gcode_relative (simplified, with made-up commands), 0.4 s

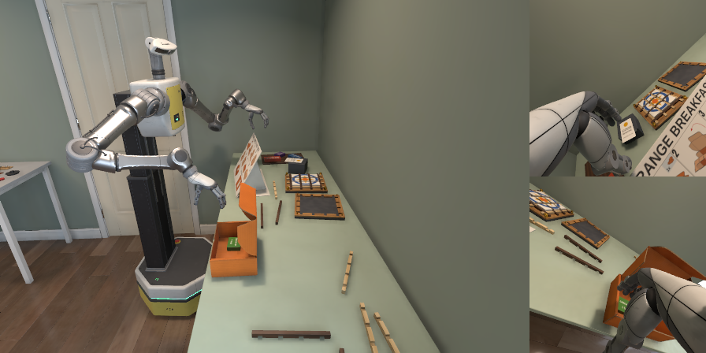R 374 -464 934, 0 0 -100, 99 -14 0, 104, tips 9 -10 133, 25 113 134, 7 113 136, -12 114 131. L 547 260 1097, 17 -2 -99, -98 14 -17, 63, tips 12 -11 134, 25 -91 136, 7 -91 135, -12 -91 131. Base. Camera 678 -1572 1524, -5 92 -39, 100 5 -2

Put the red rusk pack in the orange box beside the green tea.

T2 G91 G1 X23.8 Y72.8 Z-15.3 A1.4 B2.1 C-15.5 S74.9
T2 M100 (thumb) -1.1 5.3 0.1
T2 M100 (index) 0.0 -4.8 0.0
T2 M100 (middle) 0.0 -6.6 0.0
T2 M100 (ring) -0.5 -6.0 0.0
